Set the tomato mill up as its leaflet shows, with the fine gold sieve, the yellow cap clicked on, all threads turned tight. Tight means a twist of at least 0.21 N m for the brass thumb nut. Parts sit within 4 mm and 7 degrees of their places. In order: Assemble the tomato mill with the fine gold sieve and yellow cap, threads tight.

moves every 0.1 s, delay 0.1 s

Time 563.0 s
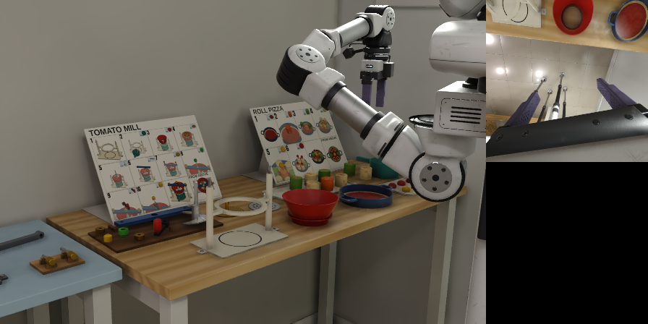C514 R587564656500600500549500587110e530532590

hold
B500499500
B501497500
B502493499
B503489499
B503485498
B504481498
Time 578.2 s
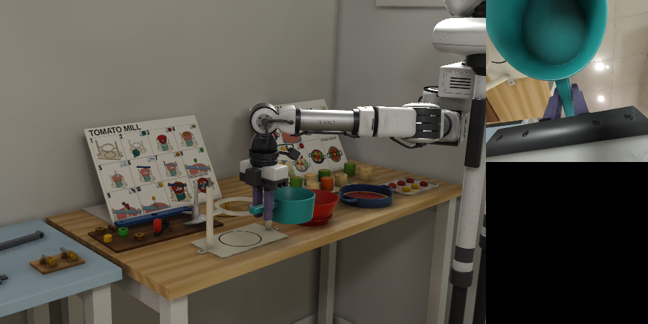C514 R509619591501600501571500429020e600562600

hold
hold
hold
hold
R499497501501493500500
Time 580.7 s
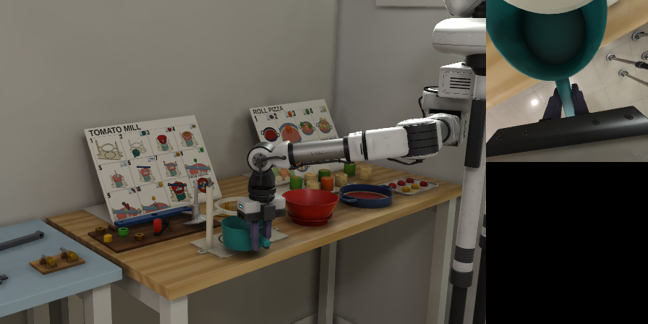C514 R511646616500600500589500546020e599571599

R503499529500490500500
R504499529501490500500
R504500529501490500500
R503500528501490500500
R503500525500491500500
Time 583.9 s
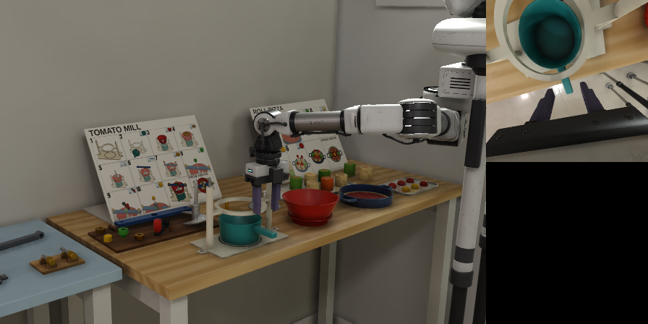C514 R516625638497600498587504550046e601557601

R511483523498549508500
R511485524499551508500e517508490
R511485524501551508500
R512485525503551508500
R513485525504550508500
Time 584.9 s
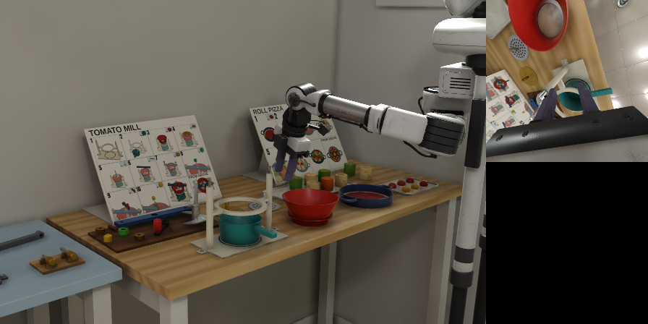C514 R528611661487595528541531414040e610569594

R518536525509551500500
R518539524509550499500e477543512
R516536520507542498500e478534513
R511530513505528499500
R506520506502515499500
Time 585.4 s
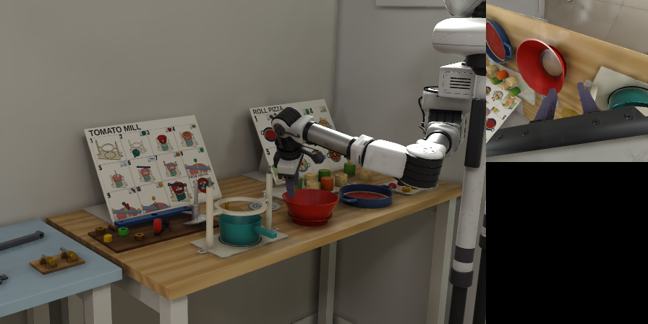C514 R538628674520589541462546420040e600590599

R502509502
hold
hold
R504509507
R508519514500500499500
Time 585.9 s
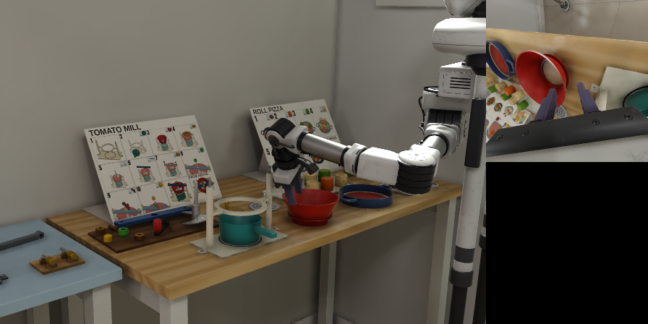C514 R539633676524588540455547424040e599592600

R509526517
R507526515
R506524513
R506521511
R504513506
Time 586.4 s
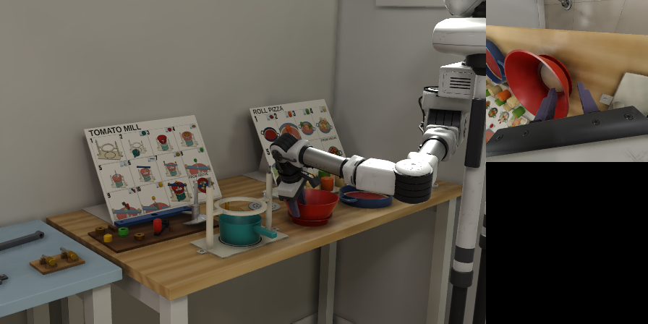C514 R543645683525588540456547424040e599598601

hold
hold
R500500500500500500460
hold
hold
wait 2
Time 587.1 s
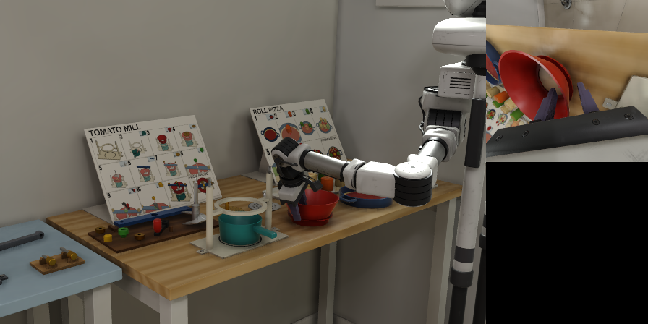C514 R544646683525588540456547424040e599599601

hold
hold
hold
hold
hold
R500486500
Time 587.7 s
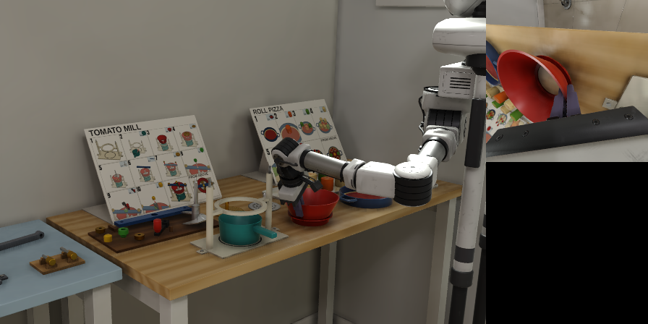C514 R544646683525588540456547424003e599599601

R500472500
R500457500
R500451500
R499446500501503500500
R496447501501506500500
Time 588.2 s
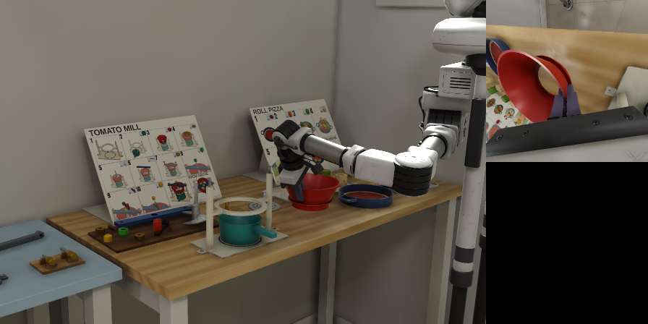C514 R544629683524588540455547424003e597589601

R491453502501514499500
R487462503500521499500e470472518
R484472504500526499500e470464521
R482478504500527500500e473458523
R482480503501527500500e475456526
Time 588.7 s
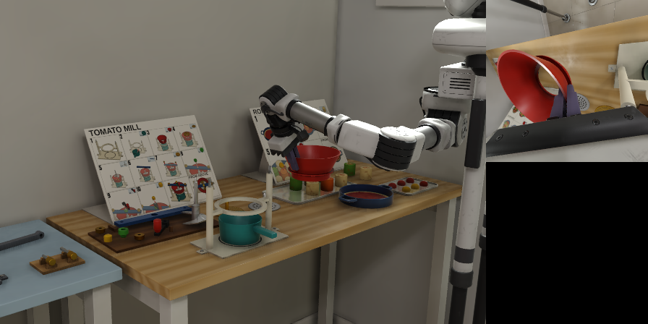C514 R539610684535588533437548439003e587577607

R482481503501526500500e476460529
R481481502500526500500e479461531
R481482502500527500500e479465534
R481482502500527500500e481467536
R481481503500527500500e483476535
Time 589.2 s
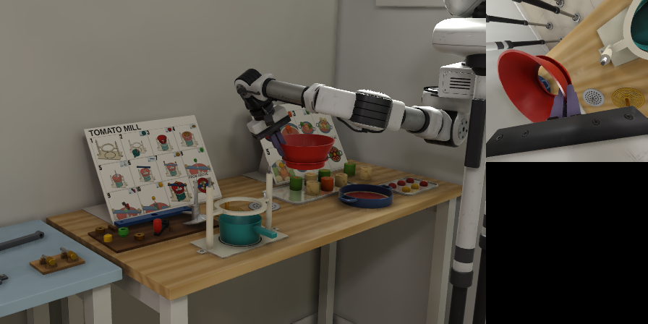C514 R529600686547588512415548478003e573554626

R481481502500526500500e483485534
R482483502500525500500e486483533
R485486502500520500500e492478530
R489489501500515500500e497478524
R494494500500508500500e499488513
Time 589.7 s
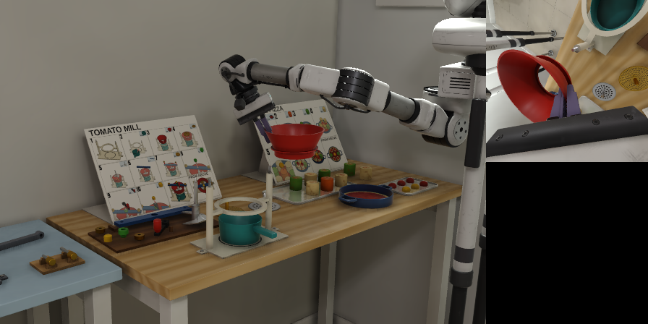C514 R520592687548588494413548512003e568546639

Re500495505
hold
hold
hold
B501502500
B502507500
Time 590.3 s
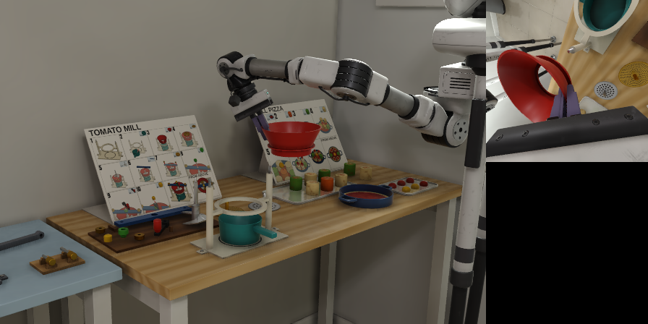C514 R519591687547588490414548518003e568542643

B505515501
B507523502
B510530503
B511535503
B513540503
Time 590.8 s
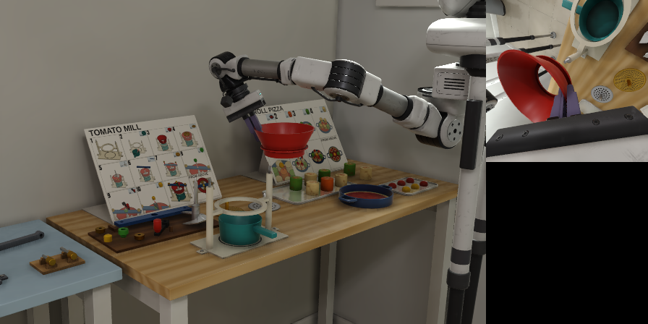C514 R510591680547588491414547518003e558542634

B514542503
B514543503
B513541503
B512538502
B511534502
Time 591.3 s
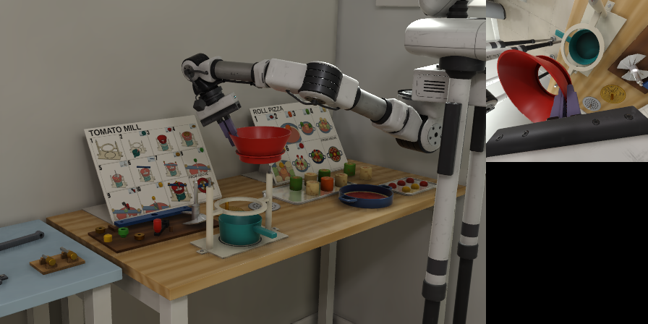C514 R492591664547588491414548517003e541542619

B510528502
B507521502
B504513501
hold
hold
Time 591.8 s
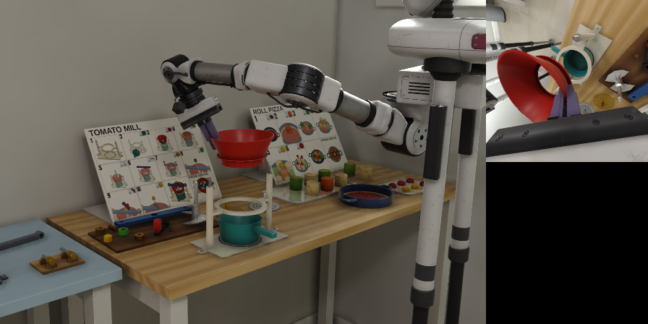C514 R483591656547588492414548516003e533542613

hold
hold
hold
hold
hold
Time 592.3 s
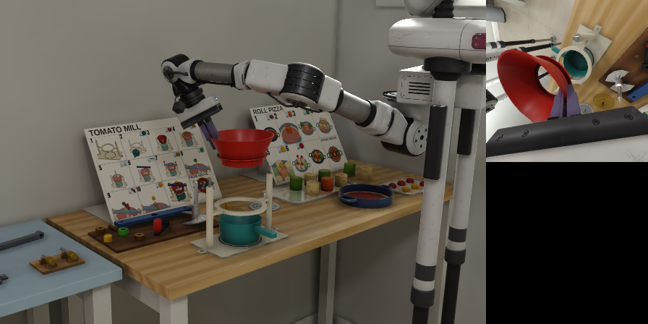C514 R483591656547588491414548516003e533542613

R500502500
R500513500
R500528500
R499541501
R499547501
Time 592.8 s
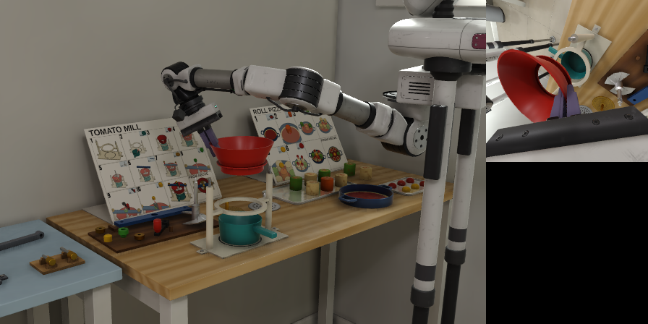C514 R483600656547588491414548516003e532547611

R499542501
R500531500
R500516500
hold
hold
